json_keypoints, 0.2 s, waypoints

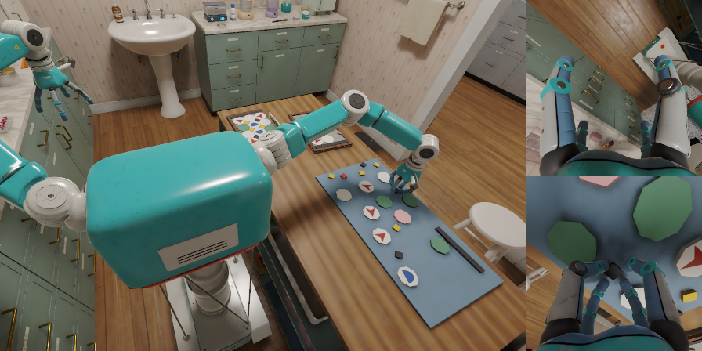R -92 -782 31, 0 1 -100, 100 9 0, 27, tips 0 -20 123, 20 0 123, 0 20 123, -20 0 123. L 498 282 274, 0 0 -100, 0 -100 0, 126, tips 0 73 123, 73 0 123, 0 -73 123, -73 0 123. Base. Camera -433 13 768, 60 -32 -74, -41 -91 6
{"right": {"points": [-91.8, -783.3, 151.0, -115.3, -784.1, 31.0, -68.7, -779.8, 31.0], "thumb": [0.0, -20.0, 123.2], "index": [20.5, 0.0, 123.1], "middle": [0.0, 20.2, 123.3], "ring": [-20.1, 0.0, 123.4]}, "left": {"points": [498.5, 282.5, 393.7, 498.3, 209.4, 273.8, 498.3, 355.5, 273.7], "thumb": [0.0, 72.7, 123.1], "index": [72.8, 0.0, 123.1], "middle": [0.0, -72.8, 123.1], "ring": [-72.8, 0.0, 123.1]}, "base": [0.0, 0.0, 0.000]}

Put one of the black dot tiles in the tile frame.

{"right": {"points": [-91.3, -783.2, 148.8, -110.6, -783.6, 28.8, -72.6, -780.1, 28.8], "thumb": [0.0, -14.9, 123.2], "index": [15.6, 0.0, 123.1], "middle": [0.0, 14.7, 123.3], "ring": [-14.1, 0.0, 123.4]}, "left": {"points": [498.4, 282.4, 393.7, 498.4, 209.3, 273.7, 498.4, 355.4, 273.7]}}
